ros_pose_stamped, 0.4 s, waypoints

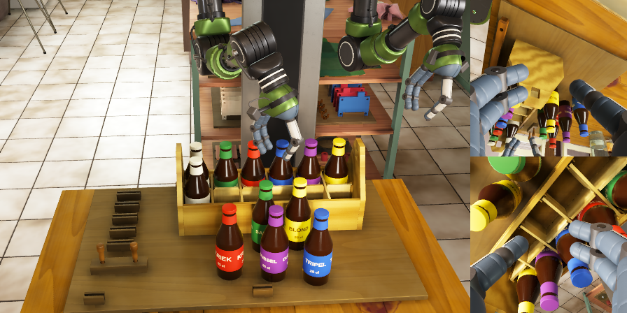R 550 -1 971, -1 -1 -100, -59 -80 1, 38, tips 0 -28 145, 12 27 147, -12 28 147. L 425 322 1024, 17 -30 -94, 87 49 0, 39, tips 0 29 145, 12 -27 146, -12 -27 146. Base. Camera 1645 1 1599, -86 -7 -51, -8 100 0
right_pose: {position: {x: 0.5497, y: -0.0013, z: 0.9711}, orientation: {x: 0.950, y: -0.312, z: -0.006, w: 0.005}}
right_gripper: {position: 0.0385}
right_thumb: {thumb_x: 0.0000, thumb_y: -0.0281, thumb_z: 0.1453}
right_index: {index_x: 0.0115, index_y: 0.0272, index_z: 0.1467}
right_middle: {middle_x: -0.0115, middle_y: 0.0277, middle_z: 0.1465}
left_pose: {position: {x: 0.4251, y: 0.3216, z: 1.0236}, orientation: {x: 0.498, y: 0.849, z: -0.088, w: 0.151}}
left_gripper: {position: 0.0385}
left_thumb: {thumb_x: 0.0000, thumb_y: 0.0287, thumb_z: 0.1454}
left_index: {index_x: 0.0115, index_y: -0.0269, index_z: 0.1462}
left_middle: {middle_x: -0.0115, middle_y: -0.0269, middle_z: 0.1461}
base: {forward: 0.0000, left: 0.0000, turn_left: 0.000}

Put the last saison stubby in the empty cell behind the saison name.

right_pose: {position: {x: 0.6313, y: -0.0178, z: 0.9571}, orientation: {x: 0.950, y: -0.312, z: 0.001, w: 0.002}}
right_gripper: {position: 0.0387}
right_thumb: {thumb_x: 0.0000, thumb_y: -0.0284, thumb_z: 0.1453}
right_index: {index_x: 0.0115, index_y: 0.0270, index_z: 0.1466}
right_middle: {middle_x: -0.0115, middle_y: 0.0282, middle_z: 0.1467}
left_pose: {position: {x: 0.4246, y: 0.3216, z: 1.0238}, orientation: {x: 0.498, y: 0.849, z: -0.088, w: 0.151}}
left_gripper: {position: 0.0384}
left_thumb: {thumb_x: 0.0000, thumb_y: 0.0286, thumb_z: 0.1455}
left_index: {index_x: 0.0115, index_y: -0.0271, index_z: 0.1461}
left_middle: {middle_x: -0.0115, middle_y: -0.0271, middle_z: 0.1461}
base: {forward: 0.0000, left: -0.0001, turn_left: 0.000}
